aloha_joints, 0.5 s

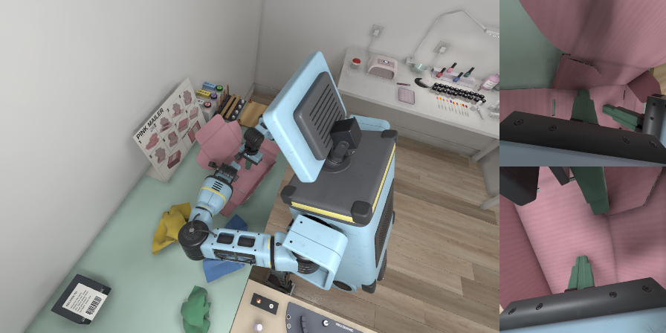R joints 100 34 -87 109 74 -82 -12, 453 -101 15, 0 10 -99, 100 -5 0, 0. L joints 105 27 -97 104 64 -47 76, 498 -19 25, 23 -52 -82, -20 -85 48, 0. Torso joints 385. Base. Camera 145 529 1037, 24 -51 -82, -85 -52 8
[1.825, 0.477, -1.699, 1.820, 1.124, -0.814, 1.324, 0.00, 1.746, 0.585, -1.527, 1.895, 1.298, -1.430, -0.211, 0.00, 0.385, 0.000, 0.000, 0.000]

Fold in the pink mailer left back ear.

[1.823, 0.472, -1.699, 1.804, 1.133, -0.809, 1.310, 0.00, 1.724, 0.586, -1.539, 1.877, 1.283, -1.404, -0.223, 0.00, 0.384, 0.000, 0.000, 0.000]
